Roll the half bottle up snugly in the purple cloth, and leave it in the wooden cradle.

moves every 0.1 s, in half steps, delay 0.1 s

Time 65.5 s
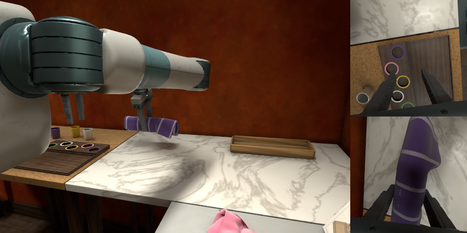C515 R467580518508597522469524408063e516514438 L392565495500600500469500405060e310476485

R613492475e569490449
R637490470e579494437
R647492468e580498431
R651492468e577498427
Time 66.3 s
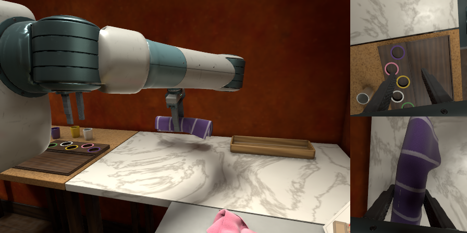C515 R507580511508597522469524408063e537512420 L392565495500600500469500405060e310476485

R653490467e549490439
R653490467e543490442
R653490467
R653490467
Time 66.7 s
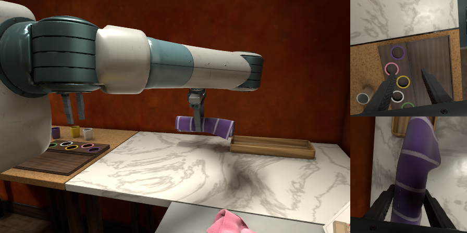C515 R530580507507597523470524408063e545511409 L392565495500600500469500405060e310476485

R653490467
R653490467500500498500
R653490467
R653490467
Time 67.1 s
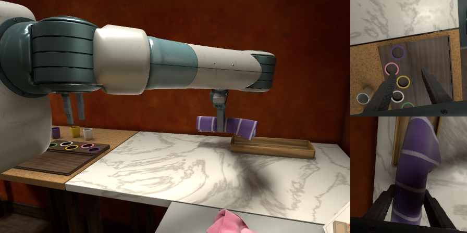C515 R554579502507597523470524408063e550510402 L392565495500600500469500405060e310476485

R651490468e504496497
R651490468e498494509
R649492468502498498500e492492522
R636504468e484502532
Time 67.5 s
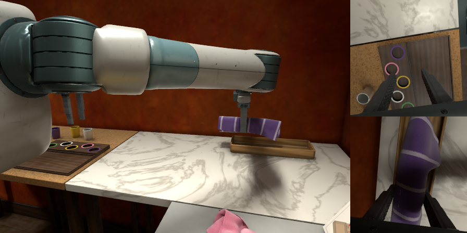C515 R577579498507597522470524408063e552510399 L392565495500600500469500405060e310476485

R617520472e474510544
R578534480500500498500e472516544
R540540488e477518537
R513530493
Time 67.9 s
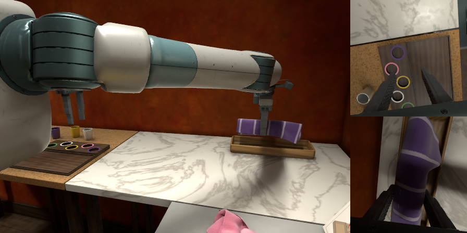C515 R595583494507597523471524407063e550511403 L392565494500600500469500405060e310476485

hold
hold
R495494495
hold
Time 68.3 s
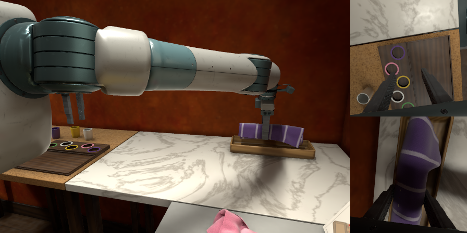C515 R596587494508597523471524407063e548512404 L392565495500600500469500405060e310476485

hold
hold
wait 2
R495506497
R495522497
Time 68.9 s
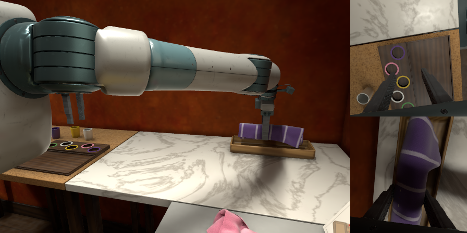C515 R596587494508597522471524407063e549512404 L392565495500600500469500405060e310476485

R495540497
R495546497
R495544495
R494536493
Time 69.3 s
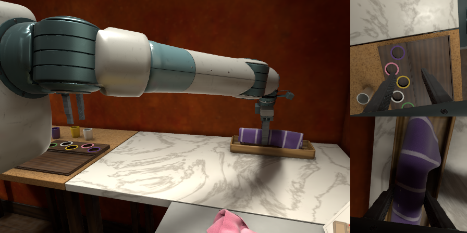C515 R596594494507597523471524407063e547515405 L392565495500600500469500405060e310476485

R495524495
R495516495
hold
hold
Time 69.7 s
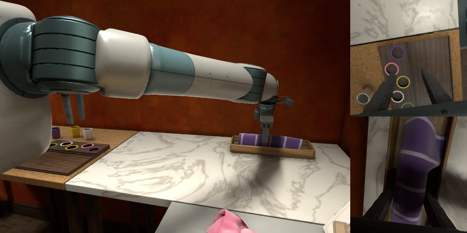C515 R596599494507597523471524407063e546519406 L392565495500600500469500405060e310476485

hold
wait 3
R493492495
hold
R493492495
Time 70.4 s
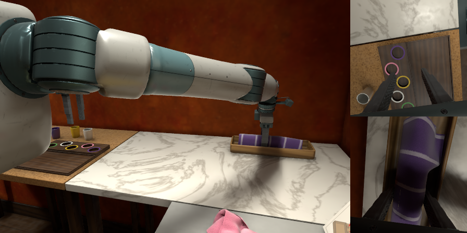C515 R596599494507597523471524407063e546519406 L392565495500600500469500405060e310476485

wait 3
R495494497
hold
R495496497
R495500497500500500514
hold
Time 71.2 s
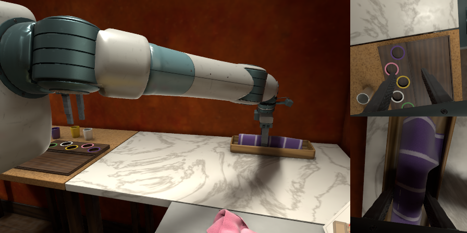C515 R595599493508597523471524407063e547519405 L392565495500600500469500405060e310476485

hold
hold
R497494496
R496480493
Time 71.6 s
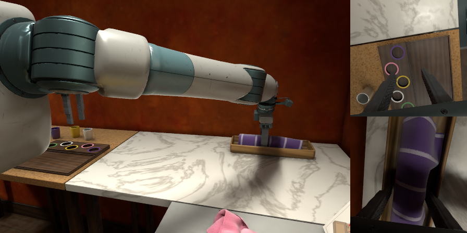C515 R595600493507597523471524407077e546519406 L392565495500600500469500405060e310476485

R494460489
R492432481
R489410474
R485394458e543446432
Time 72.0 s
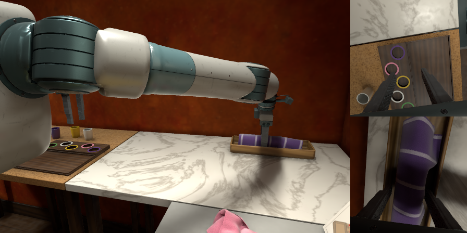C515 R595596493507597522471524407077e548517403 L392565495500600500469500405060e310477485

R478388443500500500507
R474388432
R472392424500500502508
R472400424
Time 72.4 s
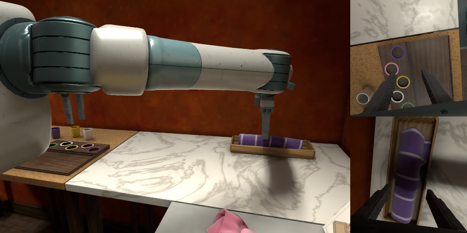C515 R593580486508597523471524408084e556509390 L392565494500600500469500405060e310477485

R474410430500498502508
R478428443
R483446458
R489468474498500502500
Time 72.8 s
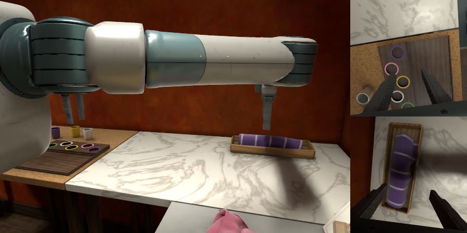C515 R589566475508597524471525408100e561504377 L392565494500600500469500405060e310477485

hold
hold
hold
hold
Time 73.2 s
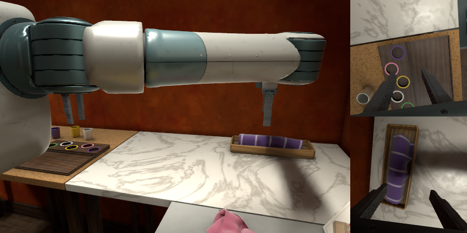C515 R588562472507597523471524407100e562502374 L392565495500600500469500405060e310477485

hold
hold
R498496500
hold
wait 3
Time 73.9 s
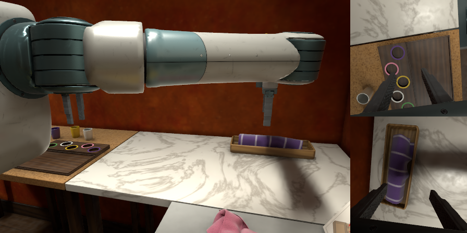C515 R588562472507597523471524407100e562502374 L392565495500600500469500405060e310477485

hold
hold
hold
hold
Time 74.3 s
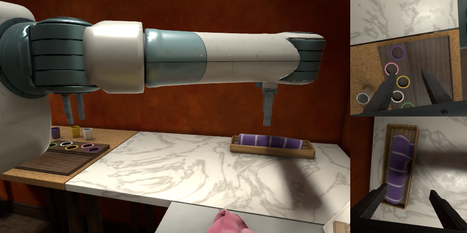C515 R588562472507597523471524407100e562502374 L392565494500600500469500405060e310477485

hold
hold
hold
hold
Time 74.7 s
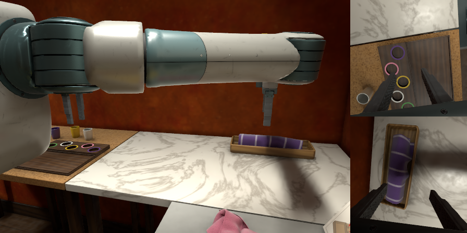C515 R588562472507597523471524407100e562502374 L392565495500600500469500405060e310477485

done
